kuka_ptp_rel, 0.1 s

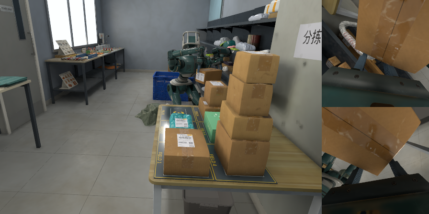R joints 119 31 -95 84 114 -105 4, 470 -152 953, -3 -4 -100, 78 -63 0, 73. L joints 121 19 -99 87 97 -89 -18, 522 65 947, 36 8 -93, -92 -11 -37, 44. Torso joints 186. Base. Camera 2235 -1330 1307, -86 38 -34, 39 92 3

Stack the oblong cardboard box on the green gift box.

R: PTP_REL {A1 -0.03, A2 -0.06, A3 -0.02, A4 -0.09, A5 -0.01, A6 0.00, A7 -0.04}
R: GRIP(68.5)
L: PTP_REL {A1 -0.04, A2 0.00, A3 -0.01, A4 -0.05, A5 -0.01, A6 0.02, A7 -0.05}
SET_base({forward -1.9, left -7.7, turn_left 0.28})
